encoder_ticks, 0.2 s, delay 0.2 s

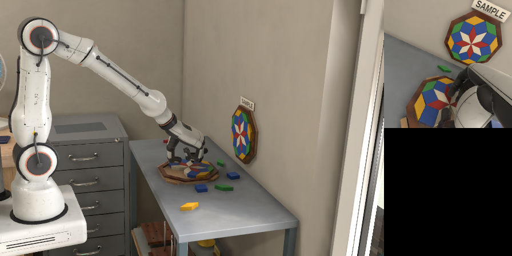R joints -4 -1 129 2 15 9, 583 79 35, 4 22 -98, 98 -18 0, 16, tips 24 40 155, 24 93 157, 9 62 105, -14 57 93, -31 55 85. Torso joints 413. Base. Camera -21 -1311 618, 39 87 -28, 92 -40 3
2003,2034,3519,2073,2222,2154,16,24,40,155,24,93,157,9,62,105,-14,57,93,-31,55,85,413,0,0,2048

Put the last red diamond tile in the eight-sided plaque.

1915,2049,3500,1670,2260,2652,16,24,40,155,24,93,157,9,62,105,-14,57,93,-30,55,85,413,0,0,2048
